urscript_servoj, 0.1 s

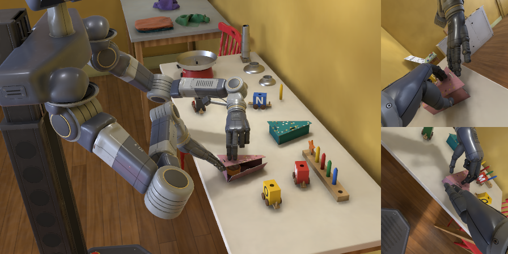R joints 34 66 -100 121 41 -84 67, 348 -45 48, -19 -8 -98, 91 35 -21, 28, tips 56 104 75, 26 144 97, 5 150 106, -17 145 97, -40 123 85. L joints 33 49 -63 70 101 -77 -76, 487 24 58, -5 -40 -91, 10 91 -41, 55, tips 15 -12 125, 24 -82 125, 6 -82 125, -10 -40 66, -21 -39 59. Torso joints 503. Base. Camera 354 -1183 876, 0 86 -50, 100 -4 -6
servoj([0.6010, 1.1522, -1.7509, 2.1197, 0.7186, -1.4746, 1.1733]) # right
rq_move(180) # right
set_thumb([0.056, 0.104, 0.075]) # right
set_index([0.026, 0.144, 0.097]) # right
set_middle([0.005, 0.150, 0.106]) # right
set_ring([-0.017, 0.145, 0.097]) # right
set_little([-0.040, 0.123, 0.085]) # right
servoj([0.5673, 0.8530, -1.0937, 1.2141, 1.7624, -1.3519, -1.3324]) # left
rq_move(109) # left
set_thumb([0.015, -0.012, 0.125]) # left
set_index([0.024, -0.082, 0.125]) # left
set_middle([0.006, -0.082, 0.125]) # left
set_ring([-0.010, -0.040, 0.066]) # left
set_little([-0.021, -0.039, 0.059]) # left
set_torso([0.503])
set_base([0.000, 0.000, 0.0000])

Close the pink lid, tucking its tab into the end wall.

rq_move(179) # right
set_thumb([0.056, 0.103, 0.075]) # right
set_index([0.026, 0.143, 0.097]) # right
set_middle([0.005, 0.153, 0.102]) # right
servoj([0.5644, 0.8497, -1.0940, 1.2085, 1.7602, -1.3495, -1.3372]) # left
rq_move(110) # left
set_index([0.024, -0.081, 0.125]) # left
set_middle([0.006, -0.081, 0.125]) # left
set_base([0.000, 0.000, -0.0001])
